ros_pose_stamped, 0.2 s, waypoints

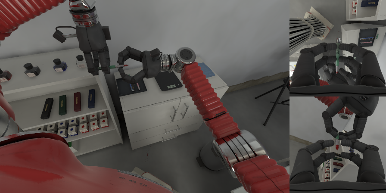R 358 288 1207, -60 80 -2, 68 53 51, 14, tips 18 -15 131, 18 15 131, -18 15 130, -18 -15 130. L 321 321 1213, 1 -1 -100, 79 61 0, 3, tips 19 10 129, 18 -9 129, -18 -10 129, -18 10 129. Camera 83 36 1490, 56 30 -77, 47 -88 0
right_pose: {position: {x: 0.3580, y: 0.2878, z: 1.2070}, orientation: {x: -0.139, y: -0.700, z: -0.467, w: 0.522}}
right_gripper: {position: 0.0140}
right_thumb: {thumb_x: 0.0184, thumb_y: -0.0149, thumb_z: 0.1306}
right_index: {index_x: 0.0184, index_y: 0.0151, index_z: 0.1306}
right_middle: {middle_x: -0.0184, middle_y: 0.0145, middle_z: 0.1303}
right_ring: {ring_x: -0.0184, ring_y: -0.0145, ring_z: 0.1304}
left_pose: {position: {x: 0.3208, y: 0.3215, z: 1.2129}, orientation: {x: 0.442, y: 0.897, z: -0.004, w: 0.006}}
left_gripper: {position: 0.0031}
left_thumb: {thumb_x: 0.0185, thumb_y: 0.0099, thumb_z: 0.1293}
left_index: {index_x: 0.0184, index_y: -0.0092, index_z: 0.1294}
left_middle: {middle_x: -0.0184, middle_y: -0.0098, middle_z: 0.1295}
left_ring: {ring_x: -0.0184, ring_y: 0.0100, ring_z: 0.1294}

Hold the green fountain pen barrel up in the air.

right_pose: {position: {x: 0.3629, y: 0.2911, z: 1.2127}, orientation: {x: 0.033, y: -0.712, z: -0.579, w: 0.395}}
right_gripper: {position: 0.0141}
right_index: {index_x: 0.0184, index_y: 0.0157, index_z: 0.1310}
right_middle: {middle_x: -0.0184, middle_y: 0.0148, middle_z: 0.1304}
right_ring: {ring_x: -0.0184, ring_y: -0.0148, ring_z: 0.1306}
left_pose: {position: {x: 0.3209, y: 0.3214, z: 1.2131}, orientation: {x: 0.442, y: 0.897, z: -0.004, w: 0.006}}
left_gripper: {position: 0.0003}
left_thumb: {thumb_x: 0.0185, thumb_y: 0.0068, thumb_z: 0.1273}
left_index: {index_x: 0.0184, index_y: -0.0022, index_z: 0.1249}
left_middle: {middle_x: -0.0184, middle_y: -0.0022, middle_z: 0.1248}
left_ring: {ring_x: -0.0184, ring_y: 0.0017, ring_z: 0.1249}
